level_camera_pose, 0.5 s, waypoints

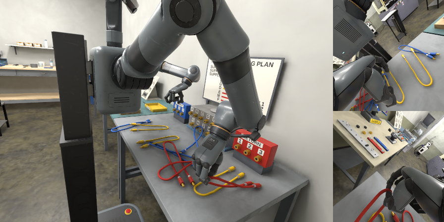R 152 345 417, 6 100 5, -78 7 -62, 0, tips 18 35 107, 24 52 108, 6 45 64, -14 43 56. L 68 257 966, 0 100 -1, 92 0 40, 25, tips 17 -17 108, 27 -75 109, 6 -43 75, -13 -40 67. Base. Camera 1279, 2 30 95, 100 -8 0
R538586354506600505422507438000t500500500i500500500m500500500r500500500 L517564491500600499592500540025t500500500i500500500m500500500r500500500 B500500500

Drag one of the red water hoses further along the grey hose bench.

R530607348501600501422501438000t503521489i499481486r500499501 L517564491500600499592500540026i500499500r500500499
